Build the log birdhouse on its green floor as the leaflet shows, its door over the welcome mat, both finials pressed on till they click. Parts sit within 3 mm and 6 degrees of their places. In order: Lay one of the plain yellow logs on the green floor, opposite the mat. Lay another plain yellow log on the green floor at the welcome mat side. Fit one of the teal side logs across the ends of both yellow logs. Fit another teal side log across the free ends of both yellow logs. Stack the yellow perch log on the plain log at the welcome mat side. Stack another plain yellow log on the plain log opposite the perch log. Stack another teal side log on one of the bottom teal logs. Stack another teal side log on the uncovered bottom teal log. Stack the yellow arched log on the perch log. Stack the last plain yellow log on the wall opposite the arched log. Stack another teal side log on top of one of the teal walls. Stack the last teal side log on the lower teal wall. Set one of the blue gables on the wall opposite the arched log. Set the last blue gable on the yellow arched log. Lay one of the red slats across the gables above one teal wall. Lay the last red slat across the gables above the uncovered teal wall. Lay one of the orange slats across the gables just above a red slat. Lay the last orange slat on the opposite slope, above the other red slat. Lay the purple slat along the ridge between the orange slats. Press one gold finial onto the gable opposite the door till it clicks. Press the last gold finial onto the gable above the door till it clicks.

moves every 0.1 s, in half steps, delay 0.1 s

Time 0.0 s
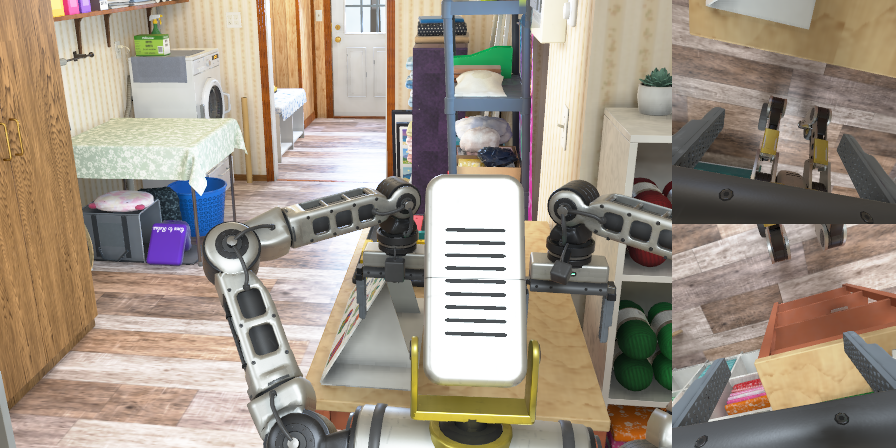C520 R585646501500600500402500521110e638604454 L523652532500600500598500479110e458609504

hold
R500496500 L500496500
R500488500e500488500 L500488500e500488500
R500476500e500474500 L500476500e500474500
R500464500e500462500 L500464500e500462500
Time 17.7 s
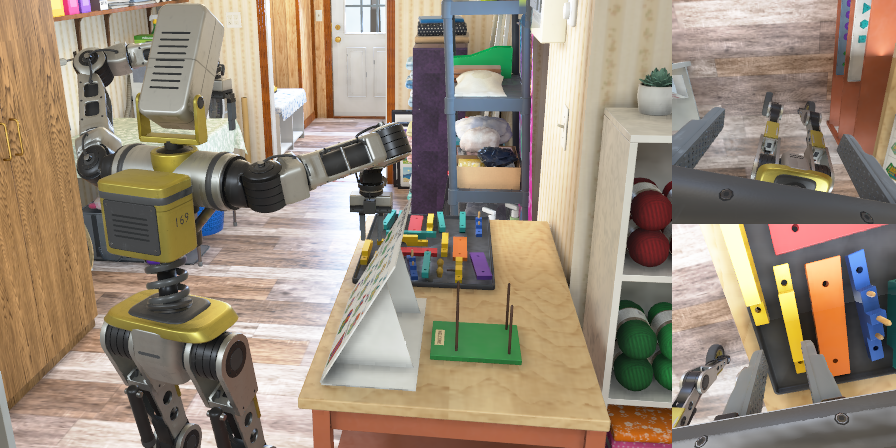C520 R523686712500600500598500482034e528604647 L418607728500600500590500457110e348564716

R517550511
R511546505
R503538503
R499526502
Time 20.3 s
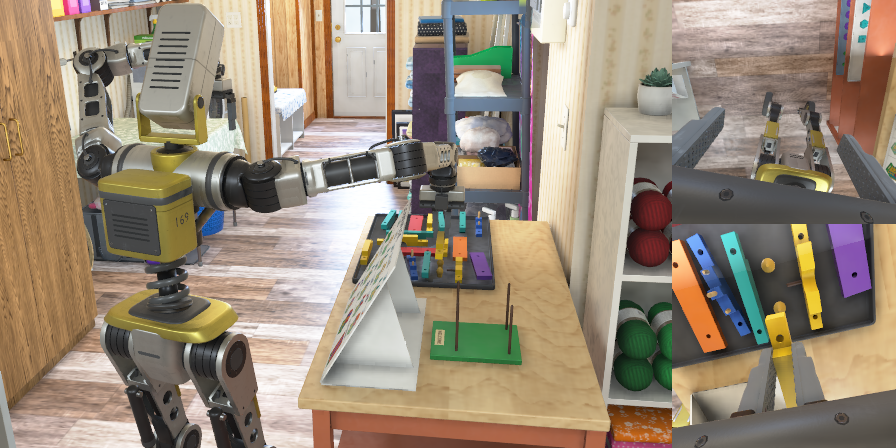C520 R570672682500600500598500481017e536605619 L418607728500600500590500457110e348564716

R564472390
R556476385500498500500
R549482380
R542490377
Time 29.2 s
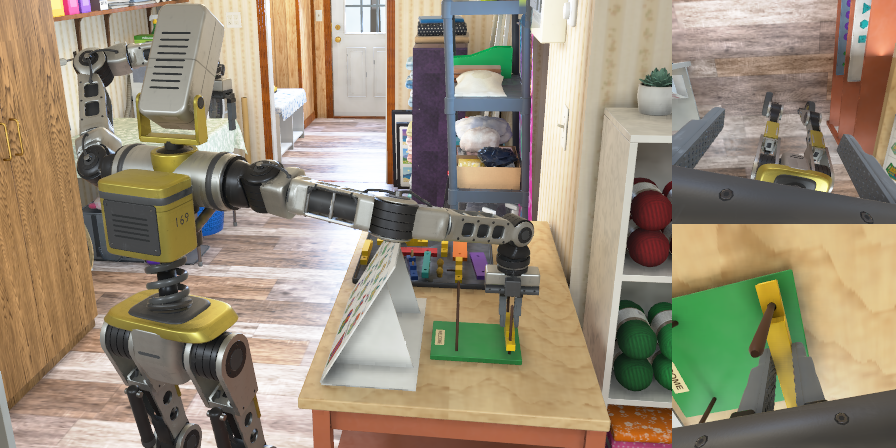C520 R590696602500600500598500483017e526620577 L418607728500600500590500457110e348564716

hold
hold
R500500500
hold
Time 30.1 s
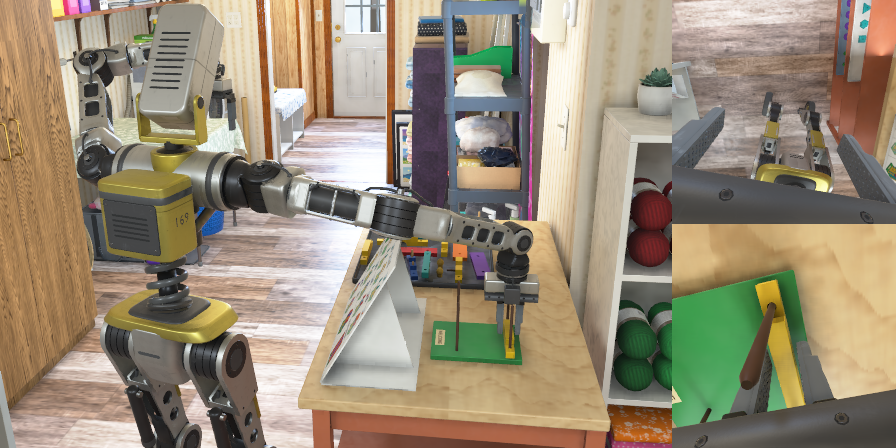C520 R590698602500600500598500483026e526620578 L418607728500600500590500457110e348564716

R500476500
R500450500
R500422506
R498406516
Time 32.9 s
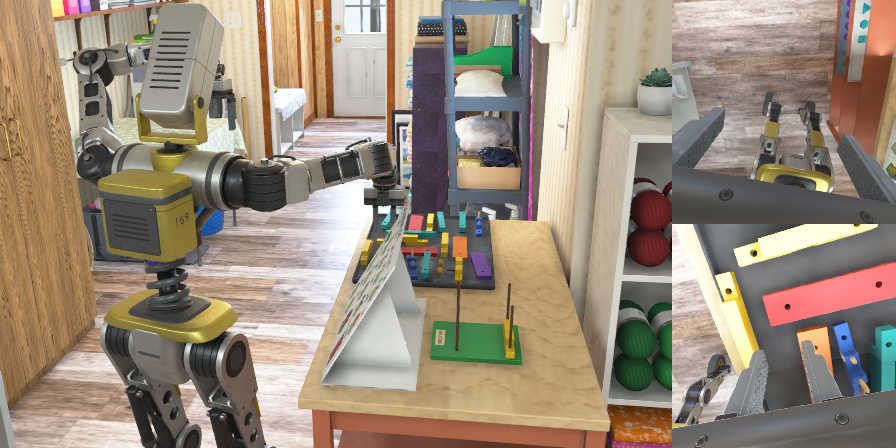C520 R528685734500600500598500483034e518615664 L418607728500600500590500457110e348564716

R453506537
R469502524
R487500512
hold
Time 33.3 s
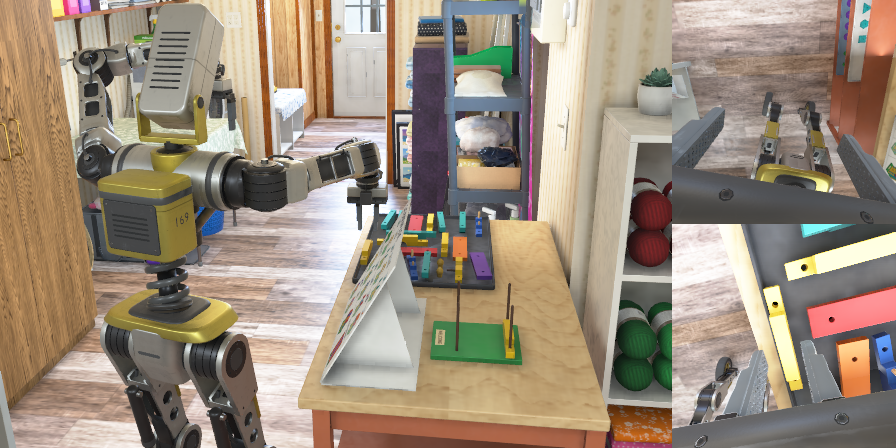C520 R520686740500600500598500483034e512616670 L418607728500600500590500457110e348564716

hold
R498532488
R497562481
R500564485
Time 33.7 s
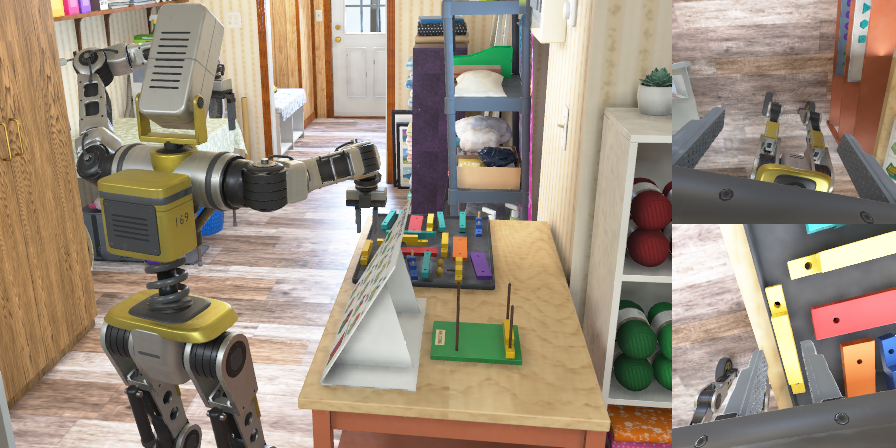C520 R520693738500600500599500483034e514619668 L418607728500600500590500457110e348564716

R500544496
R500526500
R500516500
R502508501
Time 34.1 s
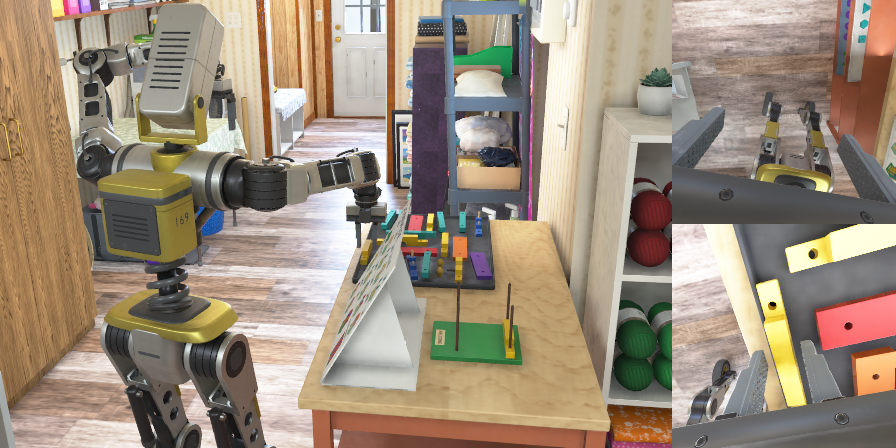C520 R520699737500600500599500483034e513622669 L418607728500600500590500457110e348564716

hold
hold
R498500499500500500466
hold
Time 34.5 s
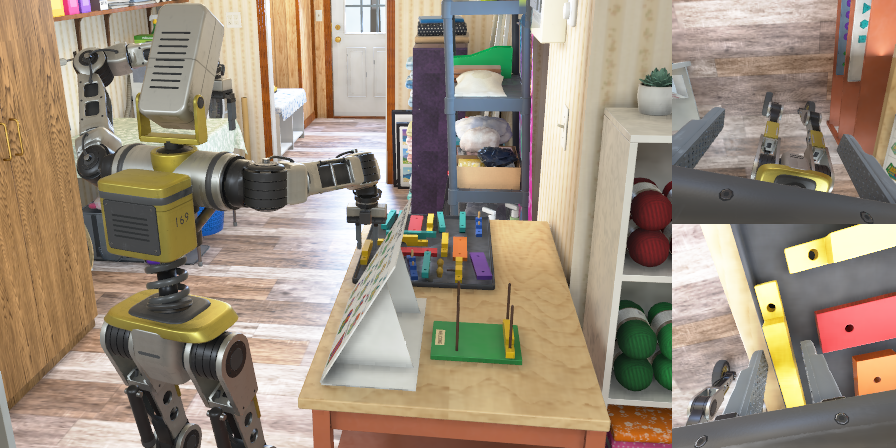C520 R520700737500600500599500483022e513623669 L418607728500600500590500457110e348564716

hold
hold
hold
hold
R502474501
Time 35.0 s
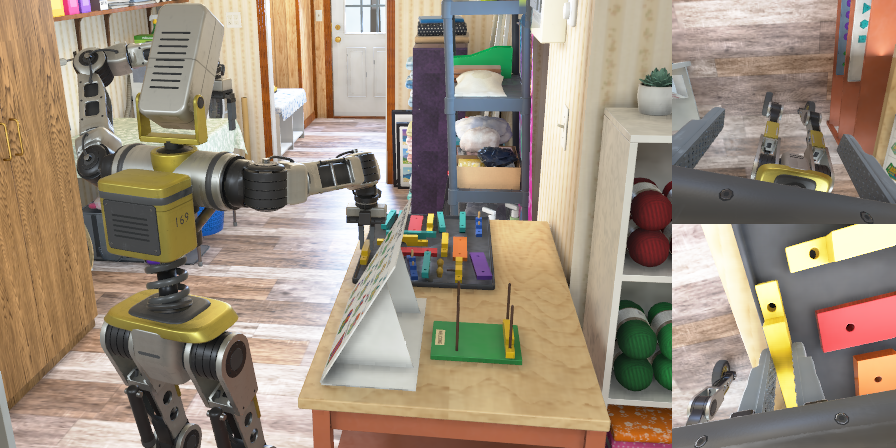C520 R520700737500600500599500483017e513622669 L418607728500600500590500457110e348564716

R505448498
R519426486
R536420469
R562430448
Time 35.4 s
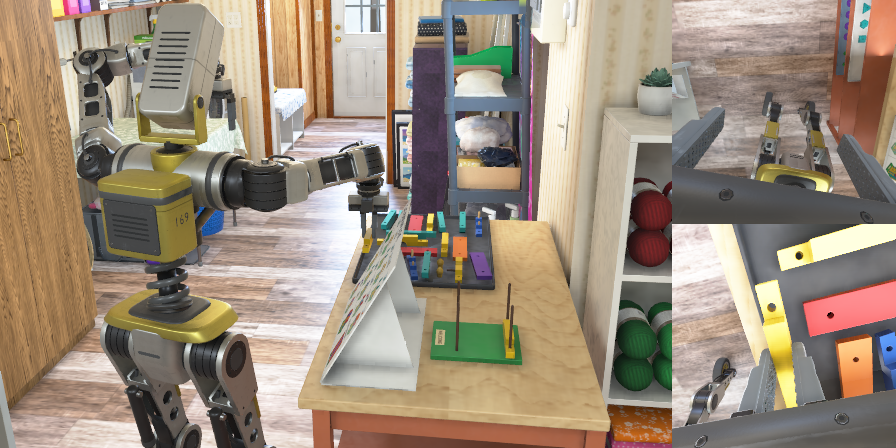C520 R524686734500600500598500483017e518614664 L418607728500600500590500457110e348564716

R584452431
R597472421
R598482419
R595482416
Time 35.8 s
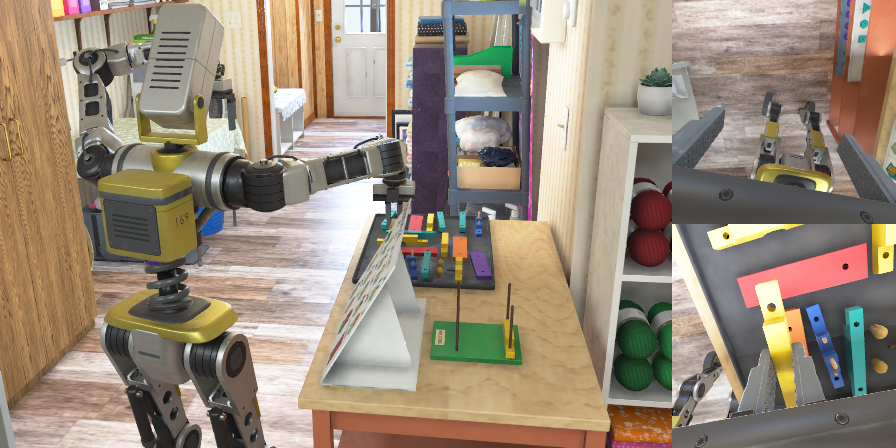C520 R543679718500600500598500483017e528610649 L418607728500600500590500457110e348564716

R591478410e530486426
R586474406e526484426
R579472401
R571474395
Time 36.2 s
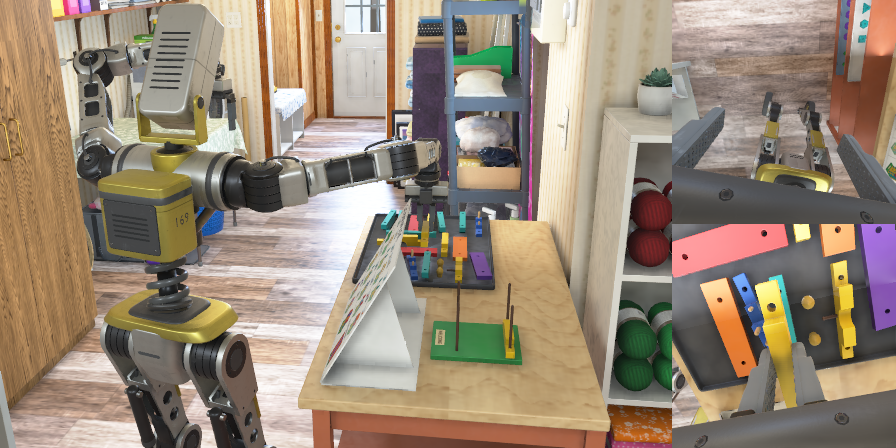C520 R562673698500600500599500483017e534608632 L418607728500600500590500457110e348564716

R564474390
R555476386
R547478381
R535482376
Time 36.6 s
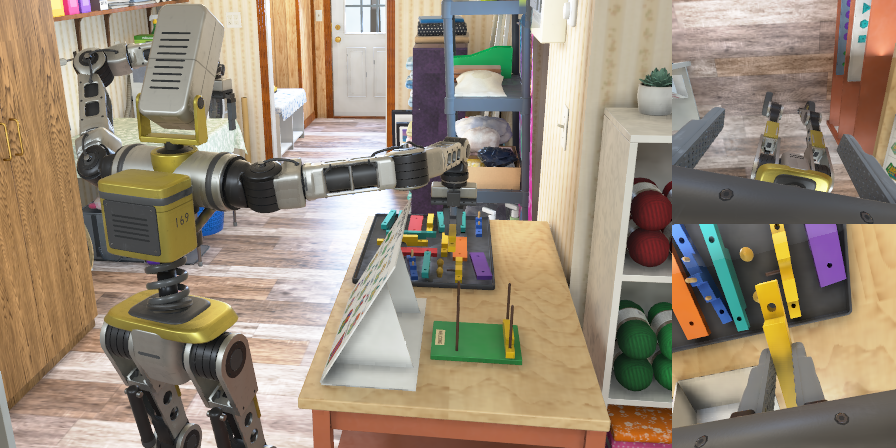C520 R574668674500600500599500483017e536608612 L418607728500600500590500457110e348564716

R524486374
R511490373
R499494374
R490498388
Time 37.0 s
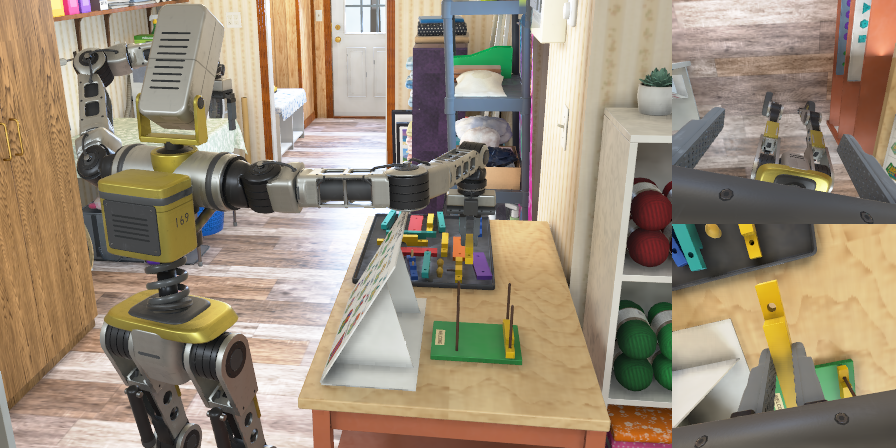C520 R577666647500600501599500483017e532613590 L418607728500600500590500457110e348564716

R482500406
R484500433
R490500455
R496500477
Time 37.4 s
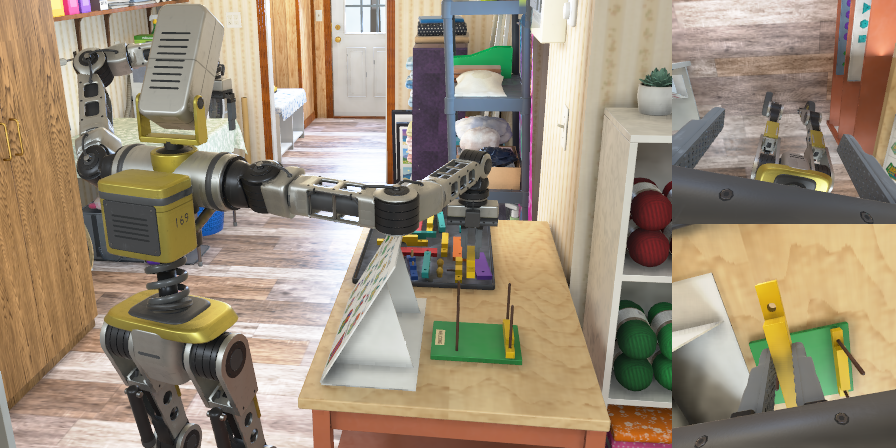C520 R574666631500600500599500483017e526618577 L418607728500600500590500457110e348564716

hold
hold
hold
hold
hold
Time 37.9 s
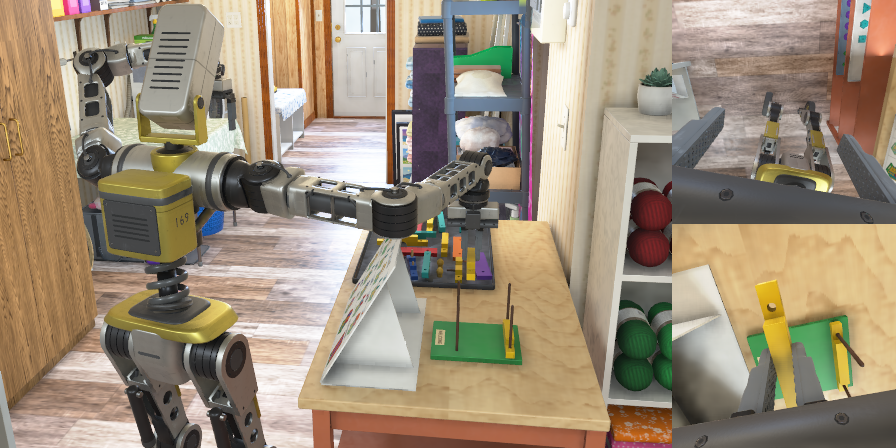C520 R574666630500600500598500483017e526618577 L418607728500600500590500457110e348564716

Re500490496
hold
Re499486497 Le502500501
R500500500
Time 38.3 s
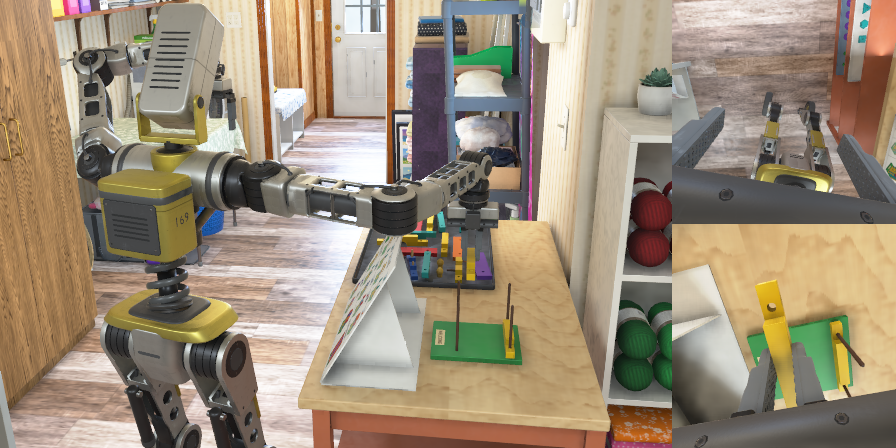C520 R574666630500600500598500483017e526616577 L418607728500600500590500457110e348564716

Re499486497 Le498500499
hold
Re498486499 Le502500501
hold
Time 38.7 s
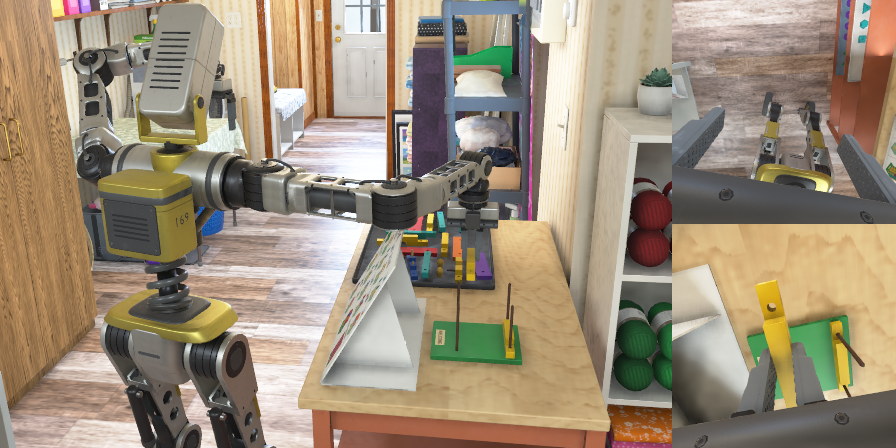C520 R574666630500600500599500483017e526614576 L418607728500600500590500457110e348564716

hold
hold
hold
R492500482
R485500463
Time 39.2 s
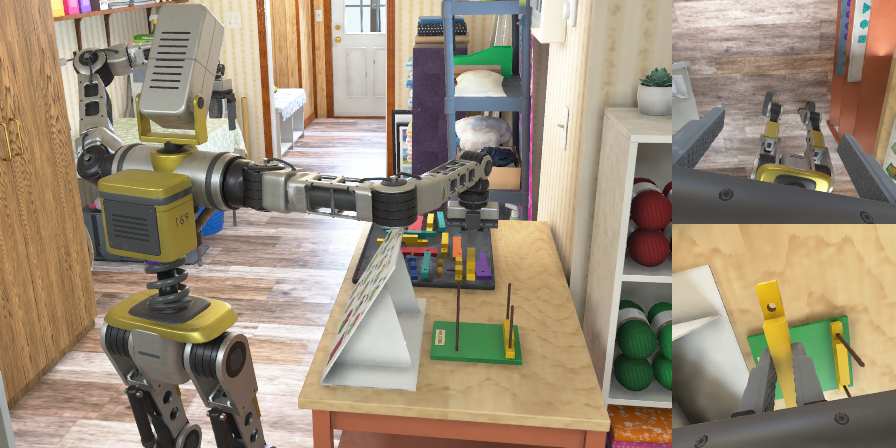C520 R574666630500600500599500483017e525613575 L418607728500600500590500457110e348564716

R477500441
R471500428
R466500424
R466500430
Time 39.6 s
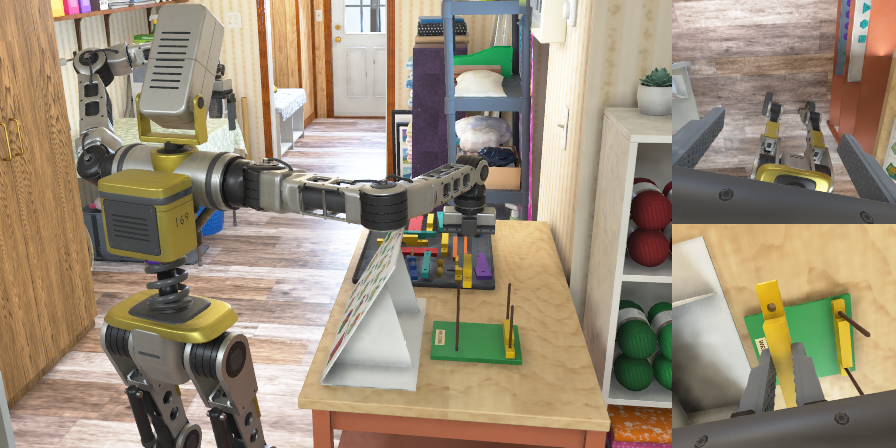C520 R569666617500600500598500483017e516611564 L418607728500600500590500457110e348564716

R472500447
R479500466e475504477
R490500483e487508488
Re495502496
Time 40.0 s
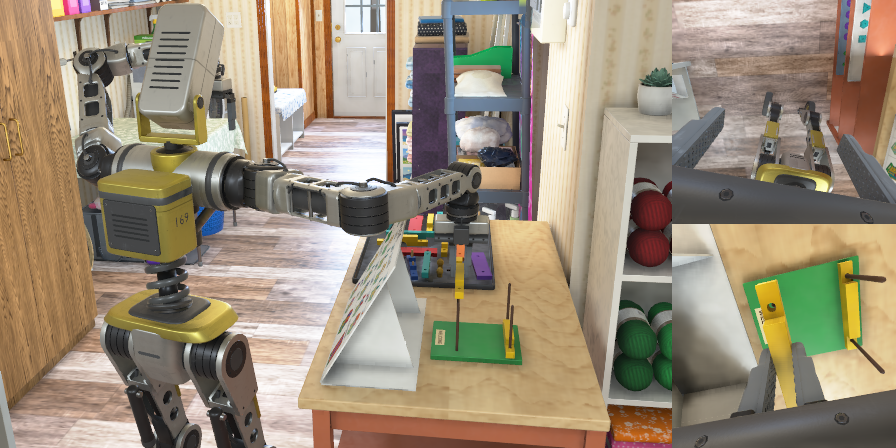C520 R563666607500600500599500483017e510611558 L418607728500600500590500457110e348564716

hold
hold
R501510503
R503522503
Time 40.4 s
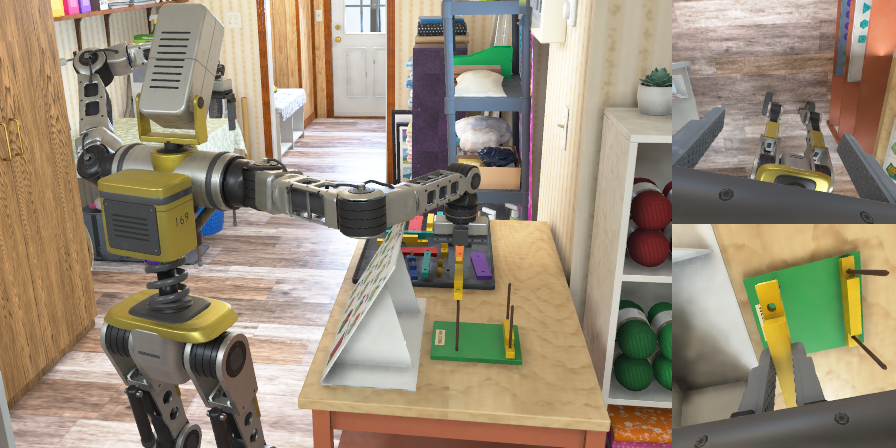C520 R563666607500600500599500483017e510611558 L418607728500600500590500457110e348564716

R504530502
R502532501
R499550502
R497570501
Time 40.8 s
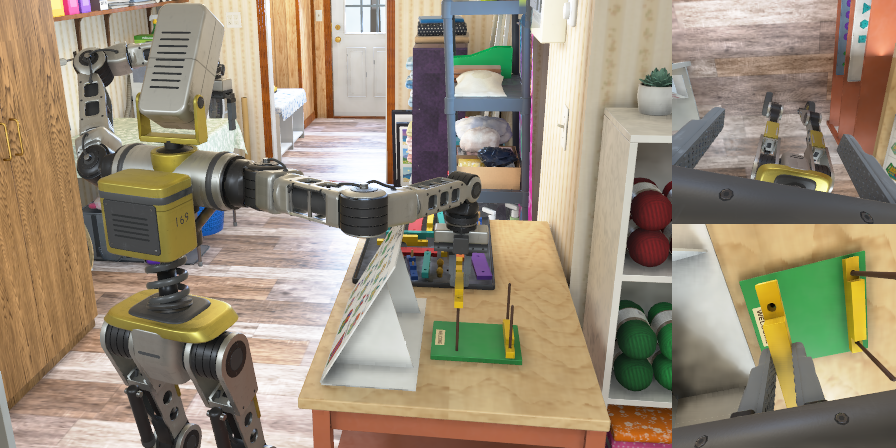C520 R564673607500600500598500483017e511611559 L418607728500600500590500457110e348564716

R499582502e507508505
R500584500e511512509
R500576500
R500562500
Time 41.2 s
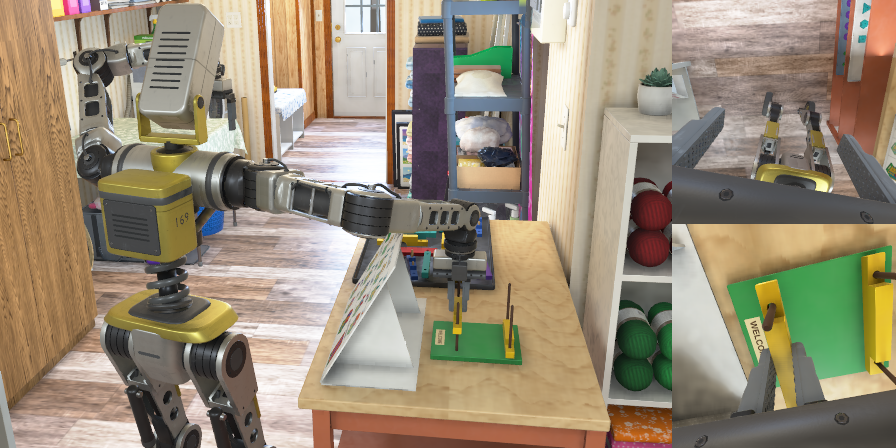C520 R563690607499600500598500483017e514613561 L418607728500600500590500457110e348564716

R500540500
R500520500
R500508500
hold
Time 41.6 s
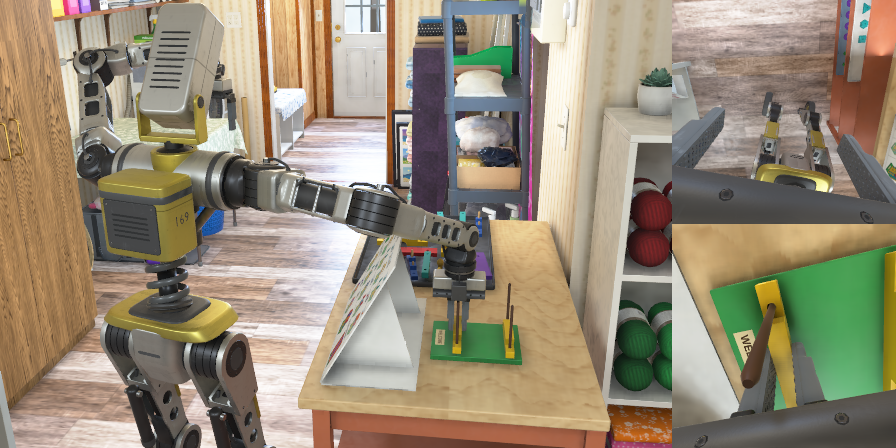C520 R563698607500600500599500483017e515613563 L418607728500600500590500457110e348564716

hold
hold
R498500499500500500510
R500500500500500500509
R500500500
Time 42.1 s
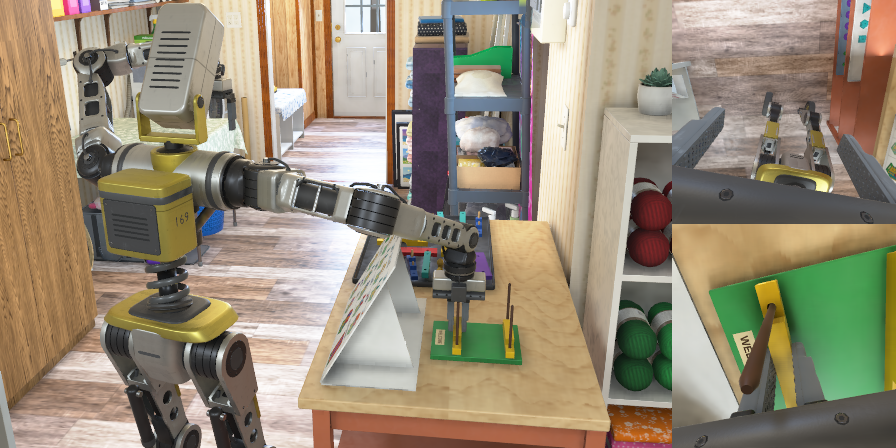C520 R563698607500600500599500483026e515613563 L418607728500600500590500457110e348564716

hold
R500490500
R500472500
R500452500
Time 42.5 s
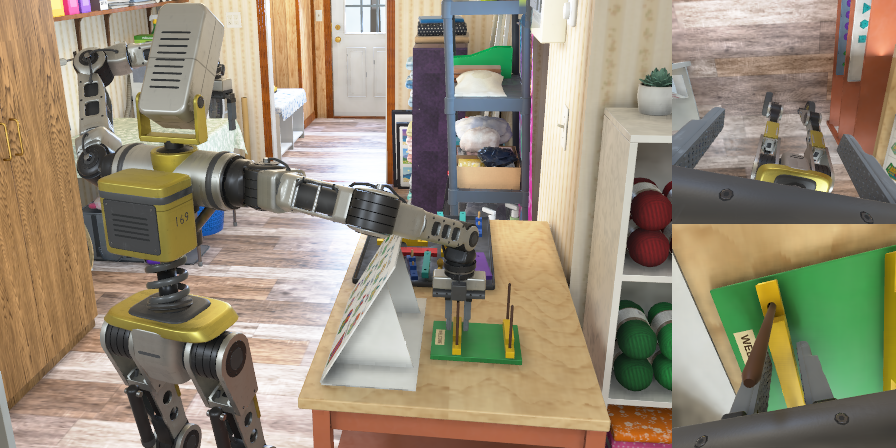C520 R563695607500600500599500483026e515613562 L418607728500600500590500457110e348564716

R500434500e483496484
R498420506500498500500e483498484
R494410515e490500492
R489420526500498500505
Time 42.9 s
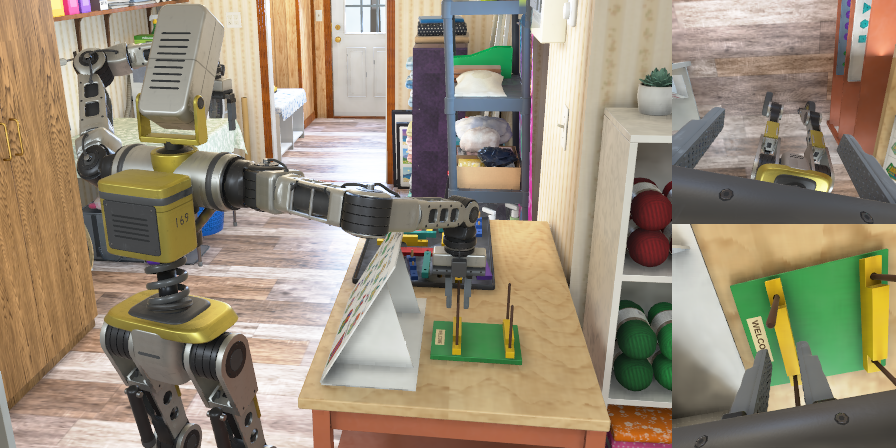C520 R563679608500600500599500484026e511612559 L418607728500600500590500457110e348564716

R486442533500496500500
R486464535
R488482530
R492494519
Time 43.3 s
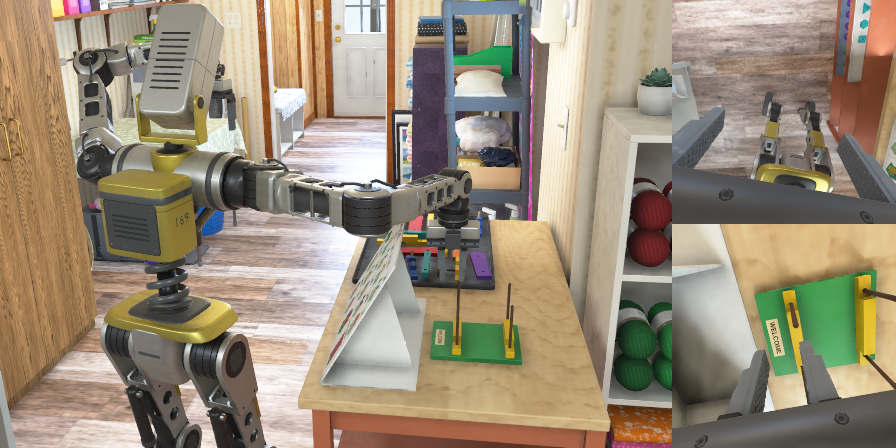C520 R560670615500600500599500485031e513611560 L418607728500600500590500457110e348564716

R496500509
hold
hold
hold
B503500499
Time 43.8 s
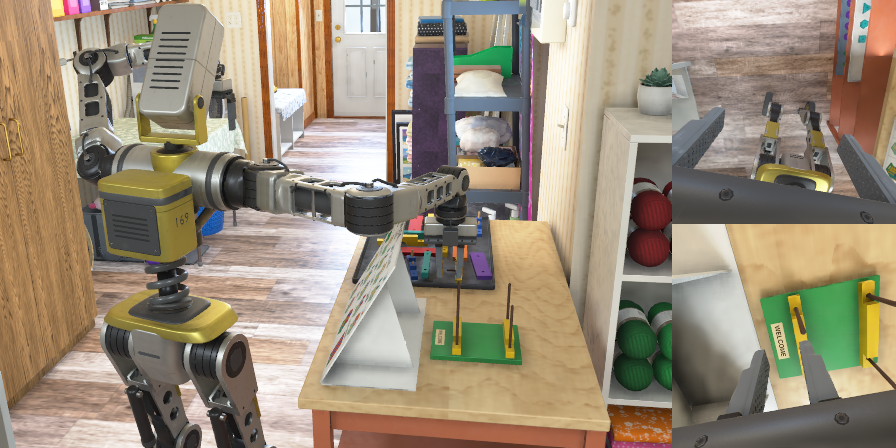C520 R559670616500600500599500485031e513611561 L418607728500600500590500457110e348564716

B514500495
B529500490
B544499486
B554499483
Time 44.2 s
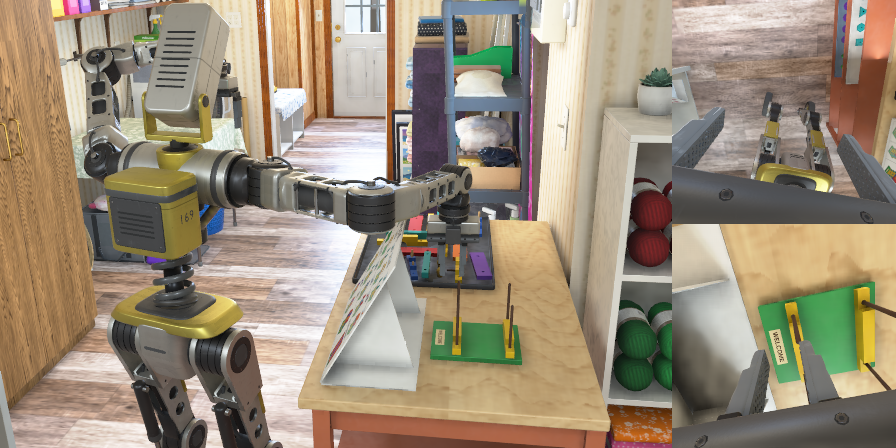C520 R564670622500600500599500483031e516611568 L425607737500600500589500454110e355564727

B559499481
B559499480
B554499482
B546499485
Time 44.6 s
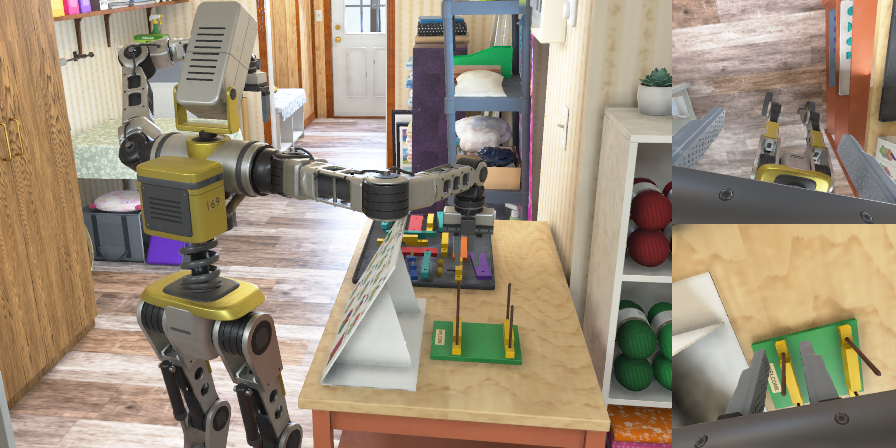C520 R575670635500600500597500477031e524611584 L443607758500600500586500449110e372564752

B533500489
B518500494
hold
hold
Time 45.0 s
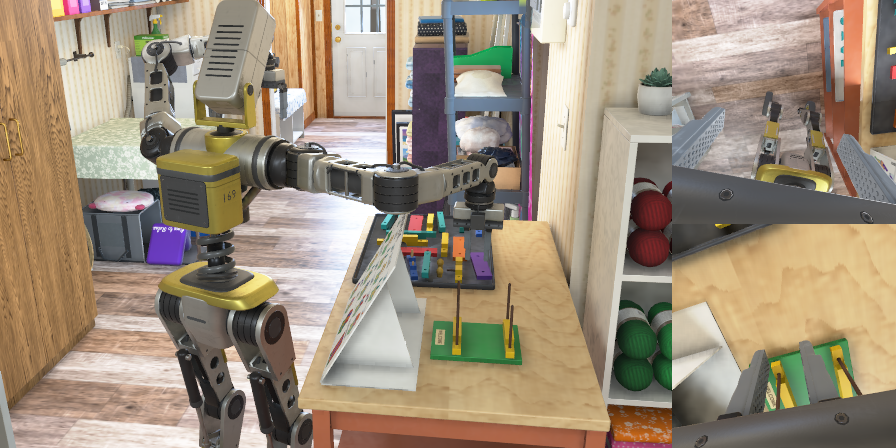C520 R579670640500600500597500475031e528611590 L450607766500600500585500448110e379564761

R499500497
hold
hold
hold
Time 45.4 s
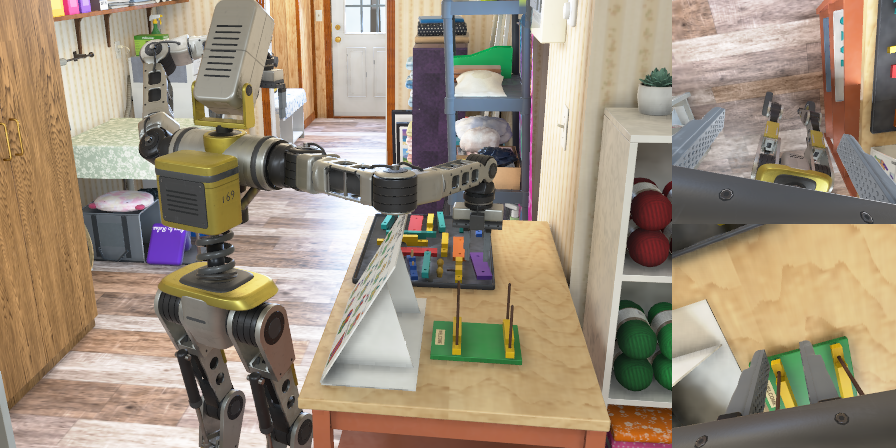C520 R579670640500600500597500475031e527611589 L450607765500600500585500448110e379564761

hold
R502500520
R503500545
R502500570500498500500
R499500588500496500500
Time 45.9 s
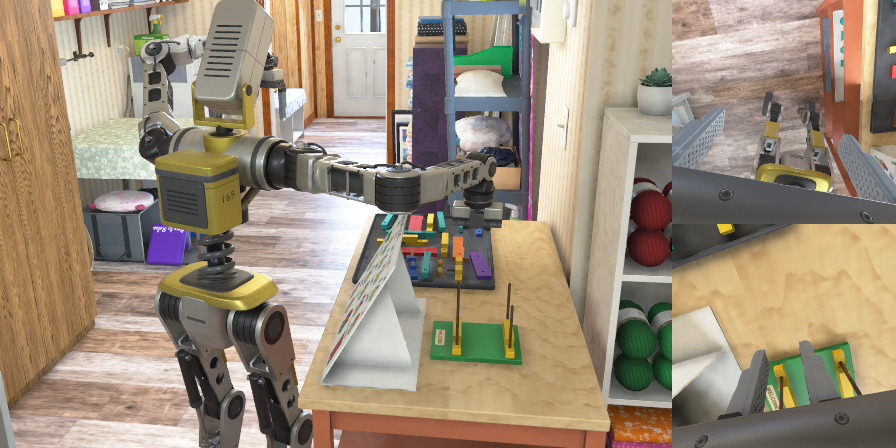C520 R579670646500600500597500475031e532612594 L450607766500600500585500448110e379564761

R491500602
R484500608500498500500
R474500610500496500500
R469506608
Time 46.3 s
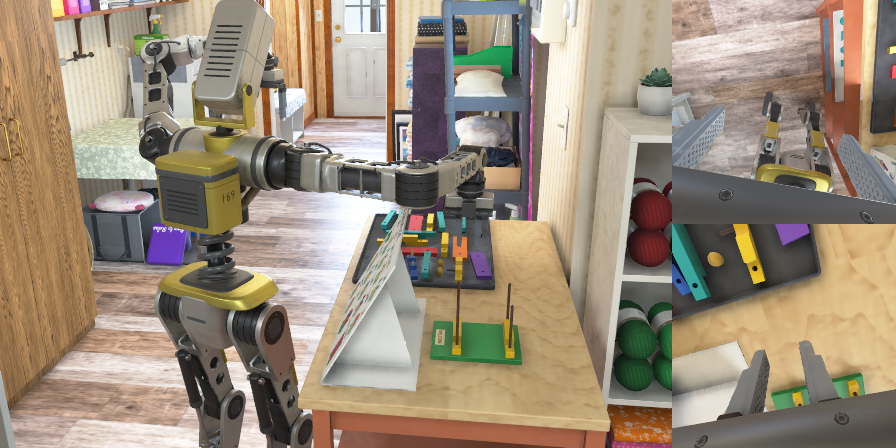C520 R577670668500600500597500478031e544613607 L450607766500600500585500448110e379564761

R465522602500496500500
R461542594
R459556589500498500500
R460560583500496500500
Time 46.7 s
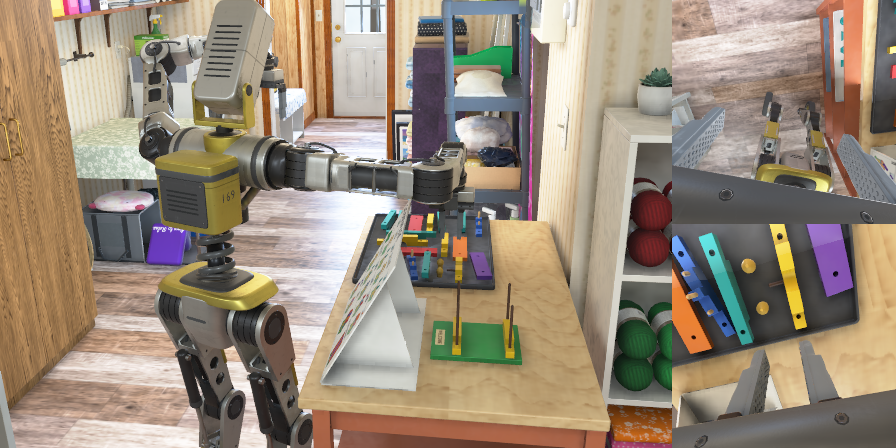C520 R569676689500600499598500480031e552617622 L450607766500600500585500448110e379564761

R462550571e520514562
R466534557503498499500
R476516542
R482508527
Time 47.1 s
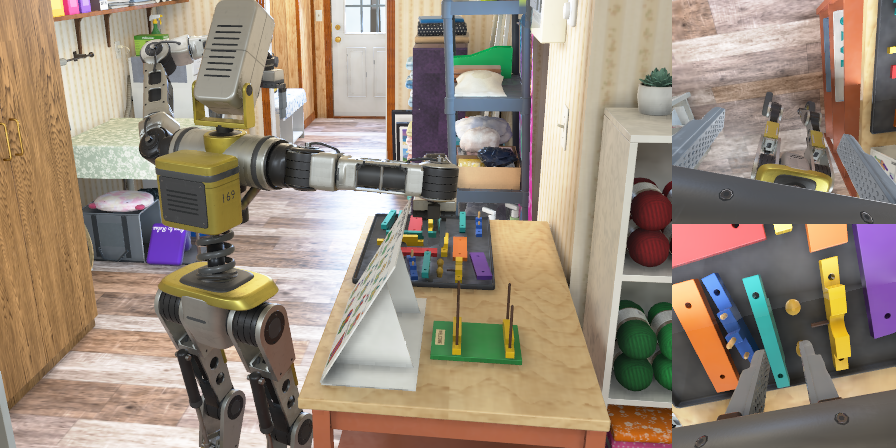C520 R561686704500600500598500482031e555620633 L450607766500600500585500448110e379564761

R491502516
hold
hold
hold
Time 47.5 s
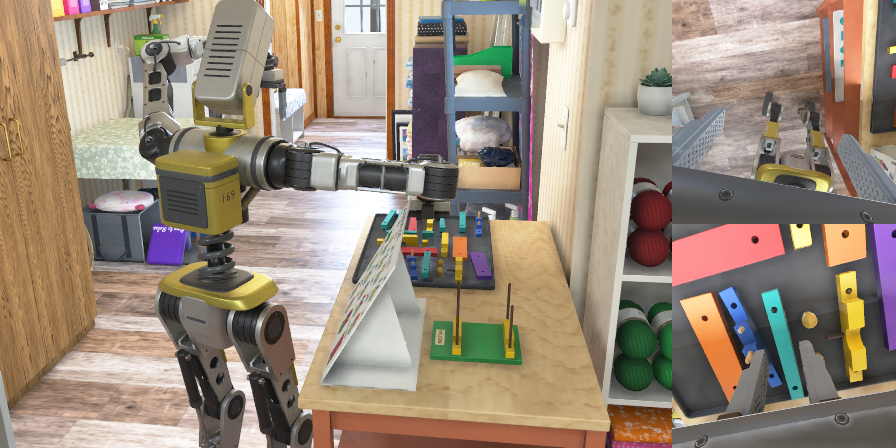C520 R560686706500600500598500482031e555620635 L450607766500600500585500448110e379564761

R497532490
R494560483
R494562483
R499544493
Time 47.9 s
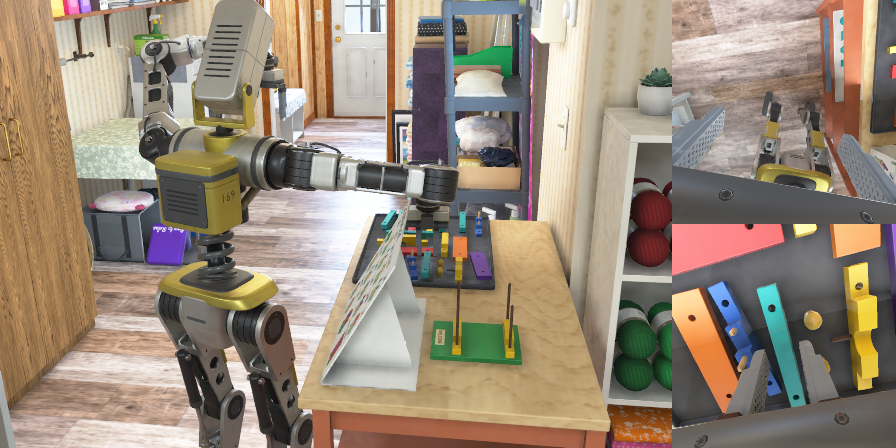C520 R559695704500600500598500482031e555622634 L450607766500600500585500448110e379564761

R500528500
R500516500
R500508500500498500500
hold
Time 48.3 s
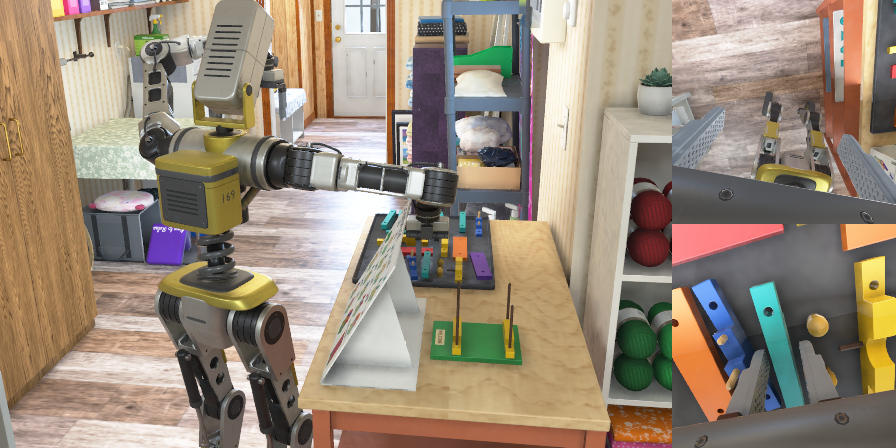C520 R559700704500600500598500482031e555624635 L450607766500600500585500448110e379564761

hold
R500500500500500500469
hold
hold
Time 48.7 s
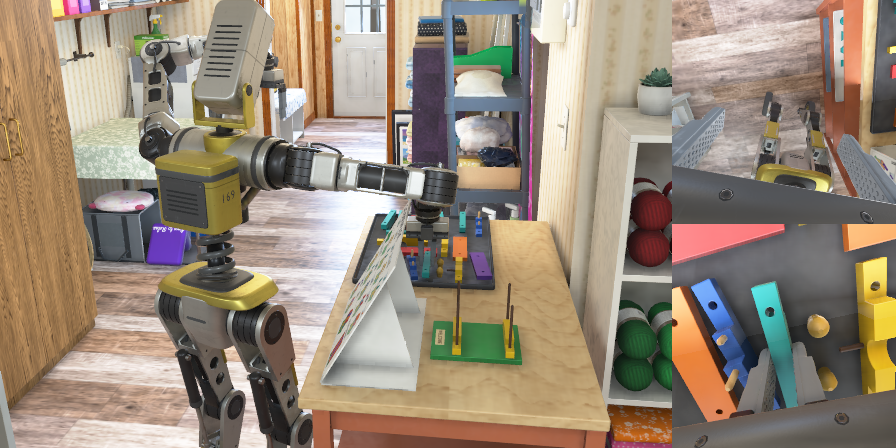C520 R559700704500600500598500483017e555624635 L450607766500600500585500448110e379564761

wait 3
R500476500
R501448498500502500500
R504424491500512500500
R512412477500526500500
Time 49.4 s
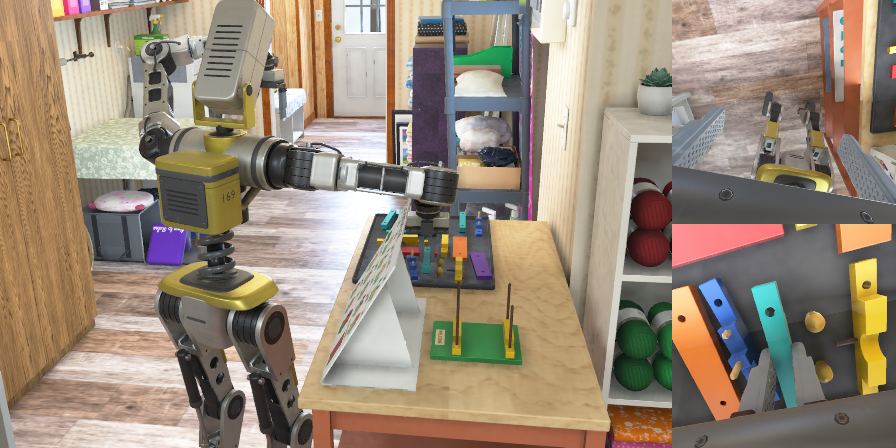C520 R559693703500600500598500481017e554621632 L450607766500600500585500448110e379564761

R529418445499542502500
R545432417499552502500
R553444401500556500500
R555452397500556500500
